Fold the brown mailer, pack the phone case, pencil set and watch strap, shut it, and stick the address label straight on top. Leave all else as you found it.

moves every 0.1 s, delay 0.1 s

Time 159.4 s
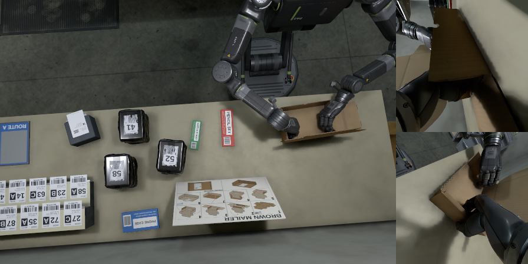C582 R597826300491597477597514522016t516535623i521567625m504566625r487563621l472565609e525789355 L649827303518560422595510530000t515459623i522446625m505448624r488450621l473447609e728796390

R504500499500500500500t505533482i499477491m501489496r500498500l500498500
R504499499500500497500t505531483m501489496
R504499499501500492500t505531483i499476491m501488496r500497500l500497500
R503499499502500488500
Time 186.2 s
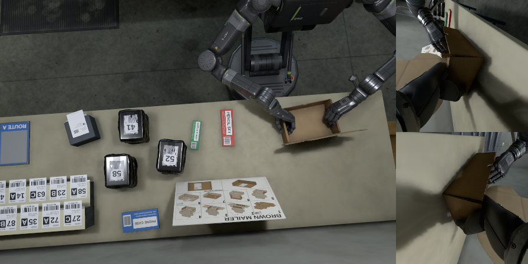C582 R597826298507565424598508516003t517538623i516556624m503557623r488556621l473556609e510803375 L656824310507574433599502512003t518456622i521437624m505437623r488437621l473435609e734788394

L496501499487500497500t501469483m500510496
L496503498t498469483i499517494m500511496
L496506498t497469482l500502500
L497510498t496469482
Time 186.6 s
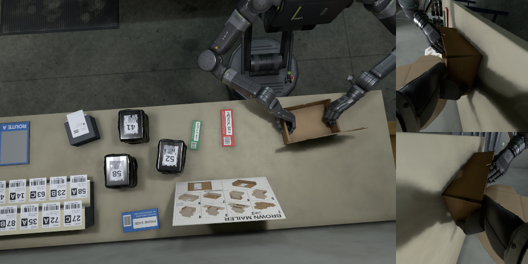C582 R597826298507564424598508516003t516538623i516556624m503557623r488556621l473556609e510803375 L656825311509568427599501513003t521456623i521438624m505438623r487438620l473437609e735791396

L497512498l500501500
L497515498t501464476i499517492m499508497r501503499l500499500
R500509500499499499500 L497515498
L497515498
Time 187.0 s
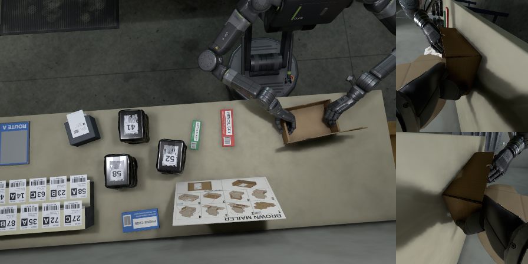C582 R597826298507565424598508516003t516538623i516556624m503557623r488556621l473556609e510803374 L656825311508569428599502513003t520456623i520438624m504438624r488438621l473437609e735791396

hold
Li500518493l500501500
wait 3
Lt501470483i500514495m501506498r500503499
Lt499477488i500510497m501504499r500502500
Lt499481491i500508498m500503499r500501500l500499500
Lt498484493i500507498m500502499
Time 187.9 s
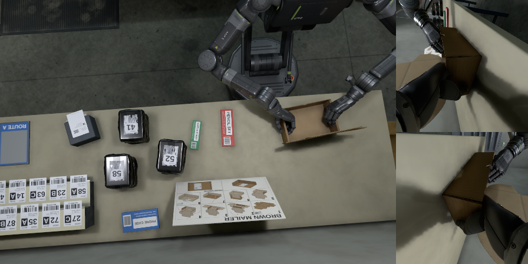C582 R597826298507565424598508516003t516538623i516556624m503557623r488556621l473556609e510803375 L656826311508569428599502513004t520456622i521437624m505437624r488437621l473437609e735791396

L498515498493501495500t498485494i500505498
L498515498494501492500t497487495m500501500
L498516498495501491500t497488495i499504499l500501500
L497516498495500491500t497489495i499504499
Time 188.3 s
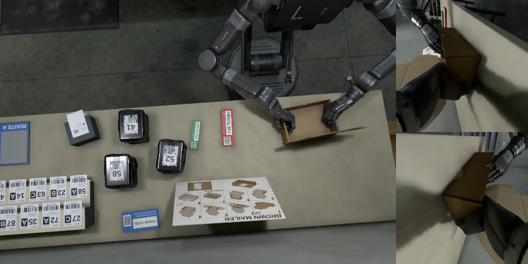C582 R597826298507565424598508516003t516538623i516556624m503557623r488556621l473556609e510803375 L656825311511569429599498512005t520456623i521437624m504437624r488438621l473436609e734791395

L497516498495500490500
L498516497494500490500t498489496i500503499
L499515497495501493500l500499500
Lt498489496
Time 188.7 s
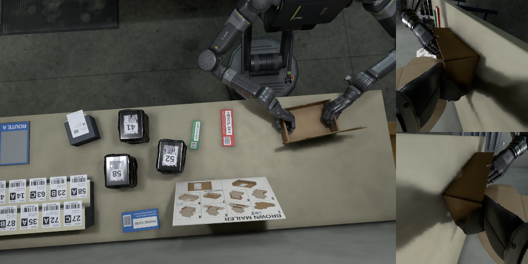C582 R597826298507565424598508516003t516538623i516556624m503557623r488556621l473556609e510803374 L655826311517568429599489513006t518458623i520438624m504438624r488438621l473437609e732791392

Li500502500m500499500
hold
Lt499491497i500501500
L501511497495501500500t500497499m500501500
L501508496495501502500t500501500i500500499m500501500r500499500
L501505495494501502500t500501500i500498500m500499500r500498500l500498500
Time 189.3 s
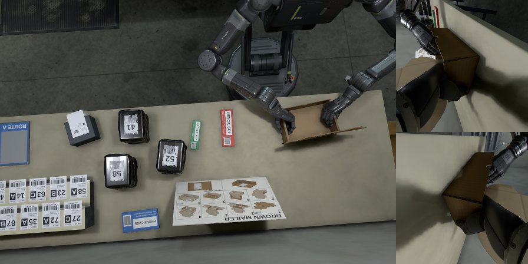C582 R597826298507565424598508516003t516538623i516556624m503557623r488556621l473556609e510803374 L655826311517568429599489512007t518459624i520438624m504437624r488439621l473436609e732791392

L502502495494501503500t500501500i500497500m500497500r500497500l500497500e504501507
L502499496495501504500t499501499i500497500m500496500r500497500l500497500
L502497495496501504500t498506499i500494500m500494500r500494500l500495500
L502495496496501504500t497516500i500490501m500492501r500492501l500492500
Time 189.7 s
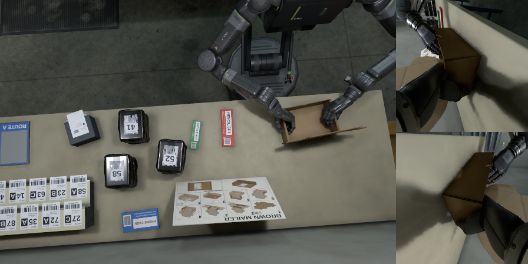C582 R597826298507565424598508516003t516538623i516556624m503557623r488556621l473556609e510804374 L655825310512566426599495512014t519463624i520435624m504434624r488435621l473433609e734791394

L502491497498500505500t497511501i500496501m500498501r500498501l500498500
L501479502505496505500t498511501i500493501m500495501r500495500l499495500
L501467507512491504500t499511500i500489500m500490500r500491500l499491500
L500462509515489503500i500490500m500491500
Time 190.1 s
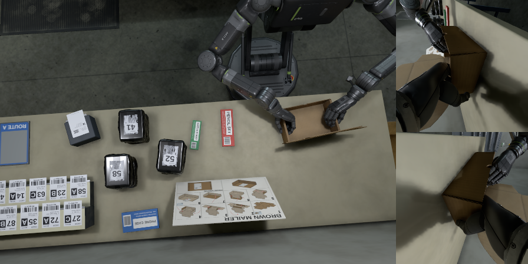C582 R597826298507565424598508516003t516538623i516556624m503557623r488556621l473556609e510804375 L656820309510567427599501514033t516476624i520427625m504429625r488430622l473428609e735789395

L500462509516489503500t499496500i500504500m500505500r500504500l500504500
L499466507514488505500t500493500i500512500m500505500r500505500l500504500
L497469506511487506500t500494500m500505500r500505500l500504500
L494472504508486508500t500497500i500504500m500504500r500503500l500503500
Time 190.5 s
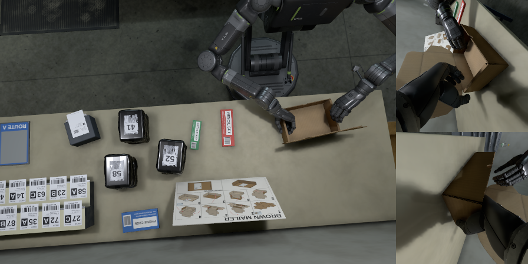C582 R597826298508565424598508516003t516538623i516556624m503557623r488556621l473556609e510803375 L656805314516582445595502531037t515478624i521425625m504427625r488427622l472425610e734783389

L492475502504485510500i500499500m500501500
L491478500502483512500t500493499i500502500m500502500
L490479500502484512500t500499500i501500500
L490480500502484511500t500495499i500504500m500503500
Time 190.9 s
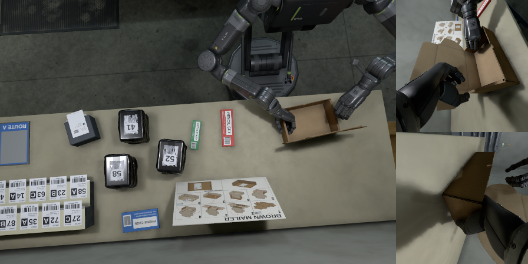C582 R597826298508565424598508516003t516538623i516556624m503557623r488556621l473556609e510803375 L653795316515588455585512551030t515474624i521429625m504429625r488430622l472427610e731781384

L490480500502484511500t500503500i500501500m500501500
L490480499502484511500
L490479499502483512500i500499500
L490480500502483511500
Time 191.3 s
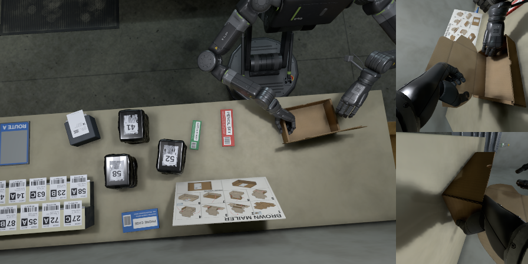C582 R597826298508565424598508516003t516538623i516556624m503557623r488556621l473556609e510803375 L649786316510591460568523570028t515474624i521432625m504431625r488430622l472428610e726780379

L490480500502484511500
L490480500501484511500e485492485
L490480500501484511500
L490480499502484511500
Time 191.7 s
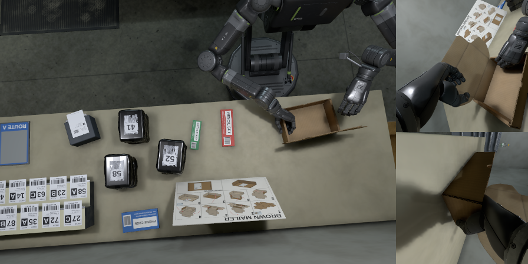C582 R597826298508565424598508516003t516538623i516556624m503557623r488556621l473556609e510803375 L644778316503593464544531584030t515475624i521431625m504431625r488430622l472428610e720779372

L490479496502484511500
L489479490499485509500
L489478483496487505500
L488477475492489500500
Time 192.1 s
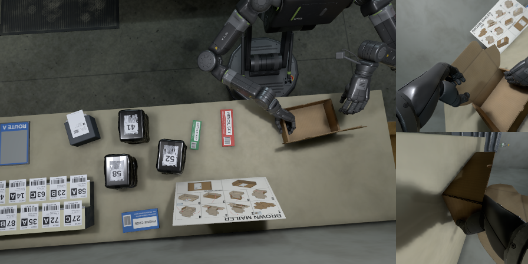C582 R597826298508565424598508517003t516538623i516556624m503557623r488556621l473556609e510803375 L639769315497593465518535592030t515476624i521431625m504431625r488430622l472428610e711775365

L487477469489490497500
L487477464488491495500
L488478464488492495500
L493486476492495496500
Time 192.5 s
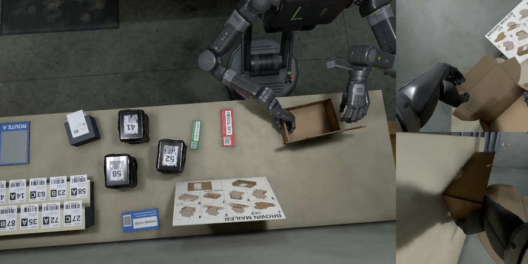C582 R597826298508565424598507517003t516538623i516556624m503557623r488556621l473556609e510803375 L634759302506588453506547588030t515476624i521431625m504431625r488430622l472428610e701768358

L498495491
hold
hold
hold
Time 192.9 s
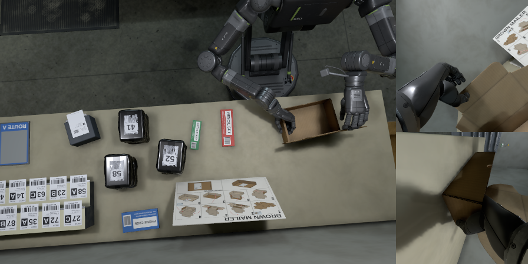C582 R597826298508565424598507517003t516538623i516556624m503557623r488556621l473556609e510803375 L633755296511584447504553585030t515476624i521431625m504431625r488430622l472428610e697765356

hold
L502500500
L503500500
hold
hold
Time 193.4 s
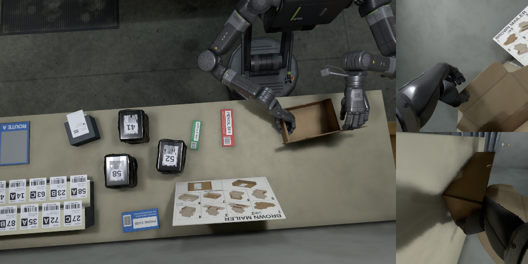C582 R597826298508565424598507517003t516538623i516556624m503557623r488556621l473556609e510803375 L633755296511584447504553585030t515476624i521431625m504431625r488430622l472428610e697766357

hold
L502513493t500497500i500503500m500504500r500504500l500504500
L503524486t500496500i500504500m500505500r500505500l500505500e506512503
L504525486500499500500i500504500m500505500r500505500l500505500
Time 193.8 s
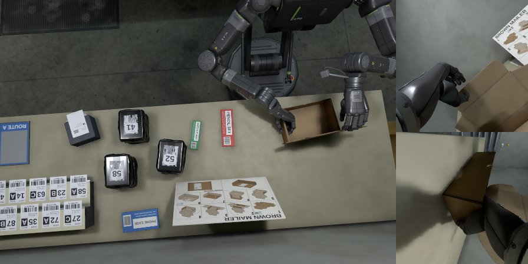C582 R597826298508565424598507517003t516538623i516556624m503557623r488556621l473556609e510803375 L633759294511584447504553585026t515474624i521433625m504433625r488432622l472430610e697767357

L503517490t500497500i500501500m500505500r500505500l500506500
L500513495t500497501i501500500m499500500r500505500l500506500
L500504498499500500500i500499500m500498500r500505500l500506500
L499502508493500499500t500496500r500505500l500506500
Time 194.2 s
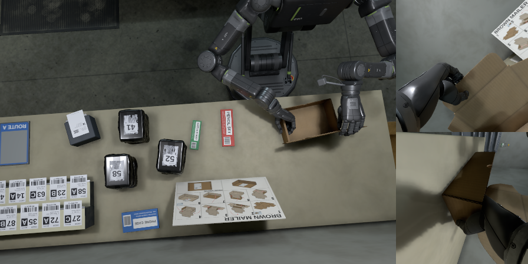C582 R597826298508565424598507517003t516538623i516556624m503557623r488556621l473556609e510804375 L634765291511584446503554584020t515470625i521433625m504436625r488439622l472438610e699771358

L498505516487500498500t500494500r500505500l500506500
L498509518483500497500t500494500r500505500l500506500
L498513515482500496500t500495500r500505500l500501499
L498518513481500496500t500499500m500501500r499500500l501496499e508518508
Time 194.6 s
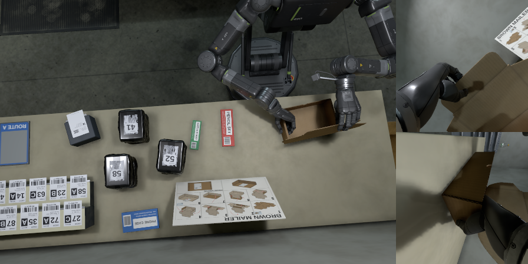C582 R597826298508565424598508516003t516538623i516556624m503557623r488556621l473556609e510804374 L633767296514571431506569573015t515464625i521433625m504435625r488445622l472443610e701775359

L498522512481500496500t502484494i500509498m500505498r500494500l501495499e508520509
L498524508481500497500t504469484i500518494m500509496e506521509
L499527503481500496500t506462477i499525491m500511495l500501500e504522510
L500527499481500496500t506470481i499523491l501502500e503520509
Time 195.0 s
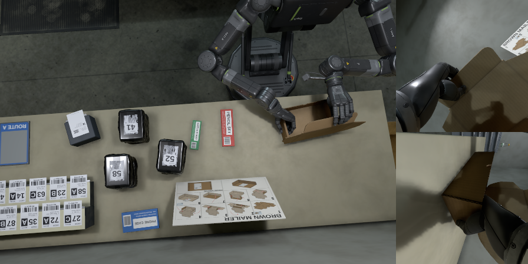C582 R597826298507565424598508516003t516538623i516556624m503557623r488556621l473556609e510804374 L633774301518549414510586551000t515452620i521437624m504440623r488440622l472438609e704783363

L500527496482500496500t505476485i499522491m501510496
L500528493484500496500t505475483i500521492m501509497l501500500
L501528490486500495500r500506498
L501527488487500496500
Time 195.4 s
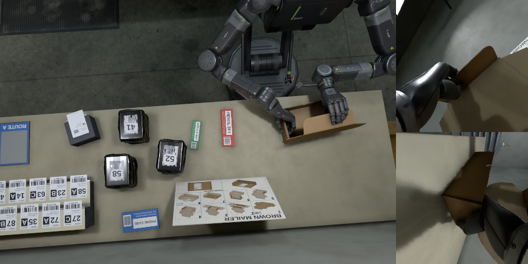C582 R597826298507564424598508516003t516538623i516556624m503557623r488556621l473556609e510804374 L633780300520518404515596522000t515447618i520434625m504436624r487439622l473439609e705791367

L501526488489500496500
L500521491495500497500t505476483r501504498e495505501
L499515495502500499500t504481488i500518495m500510497r501503499
L498506500511500501500t501493496i500507499m500504499r500501500
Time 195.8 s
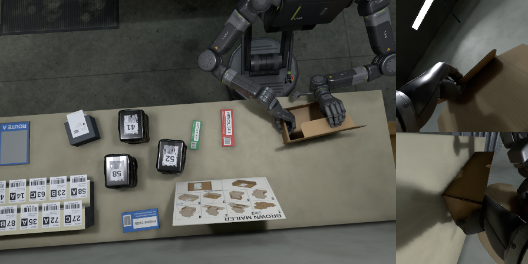C582 R597826298507565424598508516003t516538623i516556624m503557623r488556621l473556609e510803374 L633782298520504402518598508000t516449619i520433625m504435625r487439622l473439609e704793367

L497498505519500502500t499500500i500501500m500501500r499500500
L497490508523500503500t500501499i500500499m501500499r500500499l500498500
L497485508523500504500t500501499i500500499m501500499r500499499l500497500e500487493
L498483505522500503500t500502500i500499500m500499500r500498500l500497500
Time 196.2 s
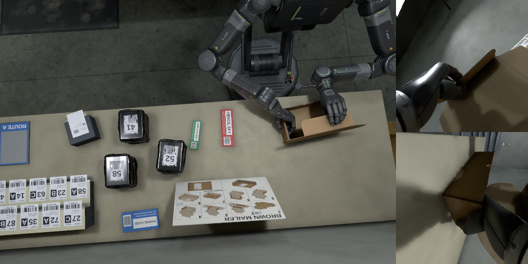C582 R597826298507565424598508516003t516538623i516556624m503557623r488556621l473556609e510803375 L633780301520528406514594531003t516450619i520431625m504433625r487437622l473438609e705791367

L498481502520500503500t499509502i500495500m500495500r500493500l500493500
L499478502519500504500t499519504i501493500m500493500l500492500
L500477505517500503500t500519504m500496500
L499478512512500502500t500515503i501499500m500500501e492482491
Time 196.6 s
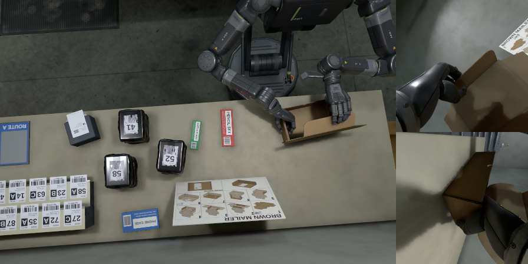C582 R597826298508565424598507517003t516538623i516556624m503557623r488556621l473556609e510804374 L632773303517554418509582556022t515463622i520425625m504427625r487431622l473430609e703785363

L497477519507500501500i501502500m500503500
L496477522504500501500t500505501i500504500m500503500
L496478521504500501500i500504501
L498486513i500504500
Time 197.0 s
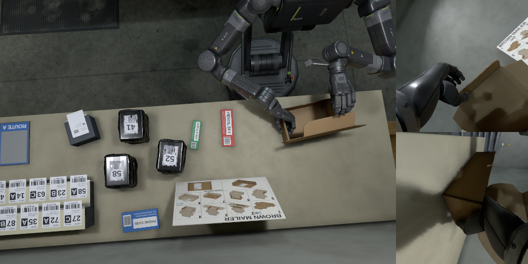C582 R597826298508565424598507517003t516538623i516556624m503557623r488556621l473556609e510804375 L630764311516563424507576564031t515475624i521427625m504430625r487430622l473429609e700779360

Li500504500
hold
Li500501500
R500508499t503530485i503485493m501494497r500497499
R500506499499498499500t501511496i501495498m500498499r500499500
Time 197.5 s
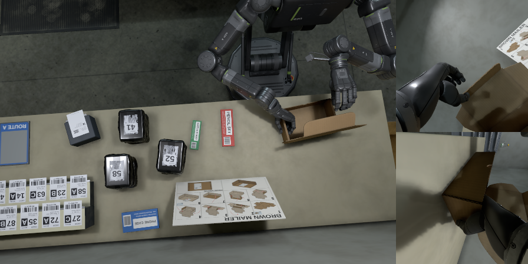C582 R597826298508565424598507517003t516538623i516556624m503557623r488556621l473556609e510804374 L629762314516564425507575566030t515475624i521431625m504430625r487430622l473429609e698777358

R500504498500496498500t500499500i499500500m500501500r500501500l500501500
R500502497500496497500i499501500r500502500l500502500
R499499497499496497500t500500499i499502500m500503500r500503500l500503500
R499496498499495497500t500499499i500503500m500503500r500503500l500503500
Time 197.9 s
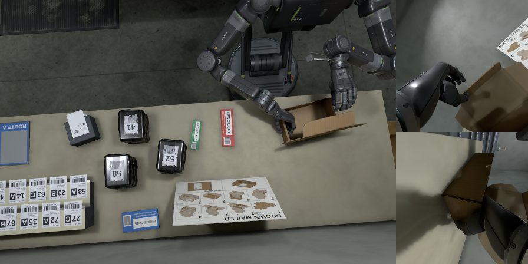C582 R597826298513566426598505521008t516535624i516558624m503558623r488558621l473558609e509803374 L629762313516564425507575566030t515475624i521431625m504430625r487430622l473429609e698777358

R499494498499495497500t500494500i500506501m500506501r500507500l500507500
R499493499499495497500t499486500i501513501m500512501r500511500l500513500
R500491500500496498500t499493501i502506501m500505501r500506500l500508500
R498481503505502499500t499493501i502508501m501507501r500507500l500509500 L501499502
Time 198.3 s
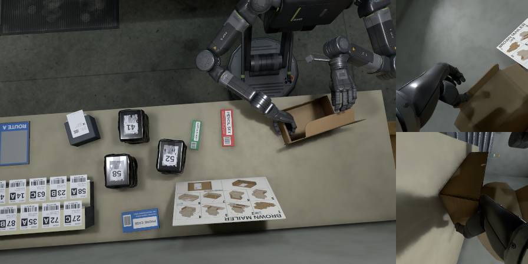C582 R597824297520565426596501528027t516526623i517567625m503568624r488567621l473568609e508801374 L629762313516564425507575566030t515475624i521431625m504430625r487430622l473429609e698777358

R497470506511507501500t500491501i503511501m501510501r500510500l500510500
R496464509514510502500t500490500i503511500m500511500r500511500l500509500
R496464509514510503500t500493500i502506500l500506500
R496465508514510503500m500502500l500503500
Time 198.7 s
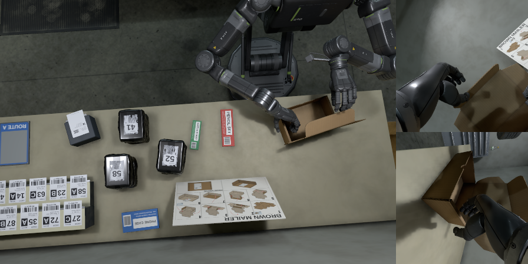C582 R595813300512576436598499518047t515516624i520579625m504578625r488578621l473579609e507796370 L629762313516564425507575566030t515475624i521431625m504430625r487430622l473429609e698777358

R496467508514510502500l500502500
R498479506509507501500
R500491503503502501500
hold
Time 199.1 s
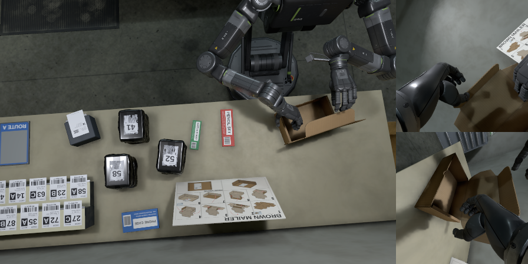C582 R593802302503585447600500506050t515514624i521579626m504579625r488579621l473582609e509788365 L629762313516564425507575566030t515475624i521431625m504430625r487430622l473429609e698777358

hold
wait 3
R500500501
hold
hold
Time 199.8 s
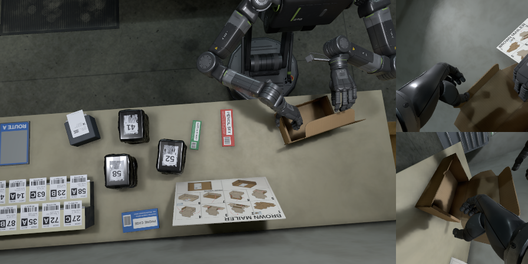C582 R593802302503585447600500507050t515514624i521579626m504579625r488579621l473582609e509788365 L629762313516564425507575566030t515475624i521431625m504430625r487430622l473429609e698777358

hold
R494493506503508498500
R488488511506515496500
R484485514507518495500
R484485514507518495500
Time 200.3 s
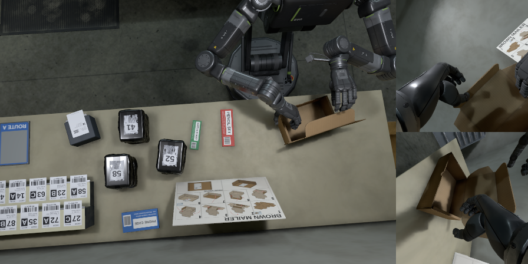C582 R590800304500587451600497496050t515514624i521579626m504579625r488579621l473582609e507787366 L629762313516564425507575566030t515475624i521431625m504430625r487430622l473429609e698777358

R484485513507518495500
R485486513507518496500
R485486513507518496500
R484485513507518496500
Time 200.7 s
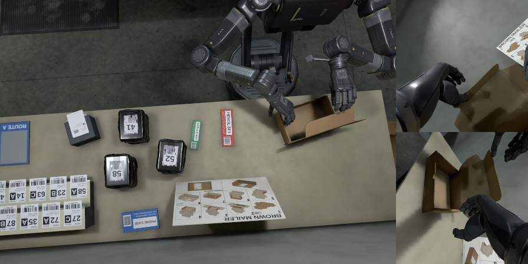C582 R583795310495592461595492470050t515514624i521579626m504579625r488579621l473582609e502785370 L629762313516564425507575566030t515475624i521431625m504430625r487430622l473429609e698777358

R484485513507518496500e489488507
R484485513507518495500
R484486513507518495500
R484486512507518496500
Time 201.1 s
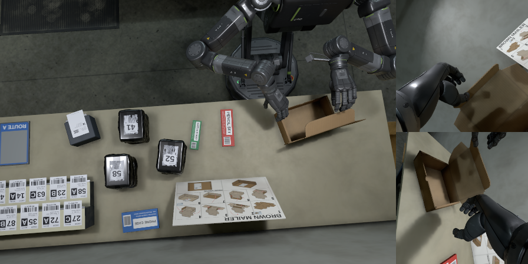C582 R575789316492596472583491445050t515514624i521579626m504579625r488579621l473582609e497780373 L629762313516564425507575566030t515475624i521431625m504430625r487430622l473429609e698777358

R485486512507517496500
R485486512507516496500
R486487512507516496500
R486487512506516496500
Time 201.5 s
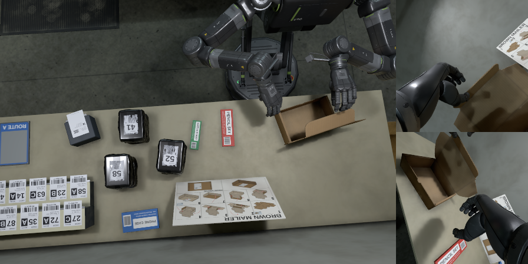C582 R568784321493599484566492425050t515514624i521579626m504579625r488579621l473582609e494777375 L629762313516564425507575566030t515475624i521431625m504430625r487430622l473429609e698777358

R486487512506515496500
R485487512506515496500
R486487511506516496500
R487488511506515497500
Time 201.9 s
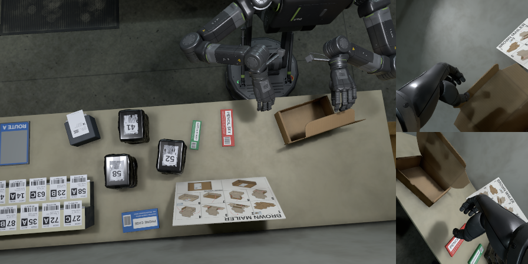C582 R562779325497600494547496412050t515514624i521579626m504579625r488579621l473582609e491773378 L629762313516564425507575566030t515475624i521431625m504430625r487430622l473429609e698777358

R492492507504509498500
hold
hold
hold
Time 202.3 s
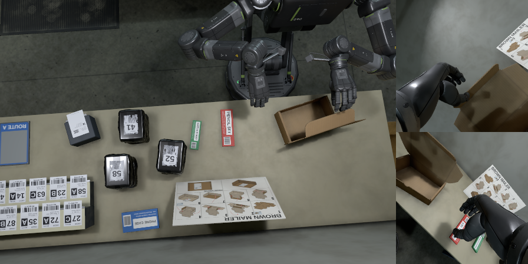C582 R558776328500600500533500406050t515514624i521579626m504579625r488579621l473582609e490771379 L629762313516564425507575566030t515475624i521431625m504430625r487430622l473429609e698777358

B500499501
B499496502
B497491505
B495486508
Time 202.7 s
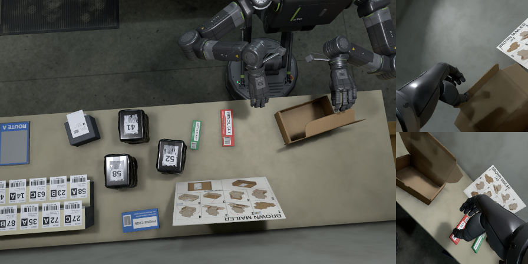C582 R558776328500600500534500406050t515514624i521579626m504579625r488579621l473582609e490771379 L629762313516564425507575566030t515475624i521431625m504430625r487430622l473429609e697777359

B494480510
B493475513
B492471516
B491467518
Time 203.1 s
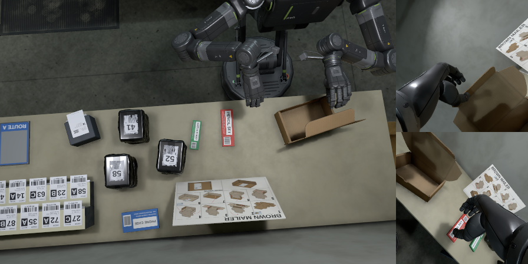C582 R551776328500600500538500407050t515514624i521579626m504579625r488579621l473582609e481771376 L623762316519564426504575566030t515475624i521431625m504430625r487430622l473429609e689777365

B489463520
B488459522
B487454524
B487451526
